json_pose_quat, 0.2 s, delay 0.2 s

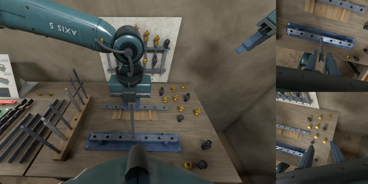R 491 -377 419, 38 18 -91, 42 -91 0, 44. L 343 21 274, 1 0 -100, -2 -100 0, 25. Base. Head 0 43. Camera 112 0 564, 73 0 -69, 0 -100 0
{"right": {"position": [0.491, -0.377, 0.419], "rotation": [0.047, -0.955, -0.209, -0.207], "gripper": 0.044}, "left": {"position": [0.343, 0.021, 0.274], "rotation": [0.002, -1.000, 0.009, -0.003], "gripper": 0.025}, "base": [0.000, 0.000, 0.000], "head": [-0.002, 0.755]}

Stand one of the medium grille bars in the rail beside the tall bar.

{"left": {"position": [0.343, 0.023, 0.295]}}
